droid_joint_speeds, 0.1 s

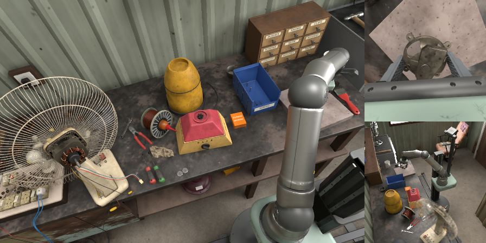R joints 108 35 -36 86 25 57 -124, -362 -446 124, -10 -11 -99, 42 90 -15, 80. Torso joints 440. Camera 332 111 975, -5 -59 -81, -96 26 -13

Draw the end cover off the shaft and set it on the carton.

[0.11, 0.28, 0.10, -0.12, 0.03, 0.15, 0.00, 0.36, 0.000]
